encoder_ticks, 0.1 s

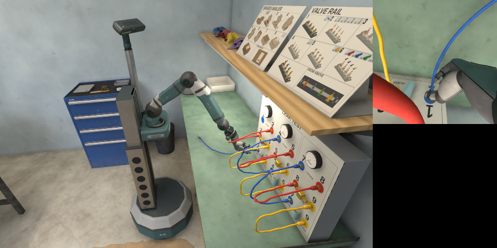R joints 22 43 106 -11 -163, 650 -271 76, 82 -53 -21, -6 28 -96, 17, tips 15 25 124, 16 69 125, 6 43 74. Torso joints 633. Base. Camera 191 -1246 909, 6 85 -52, 99 -10 -6
2304,2539,3257,1919,193,17,15,25,124,16,69,125,6,43,74,633,0,0,2048

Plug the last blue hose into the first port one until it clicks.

2303,2539,3256,1919,193,12,15,30,124,15,64,125,6,43,74,633,0,0,2048
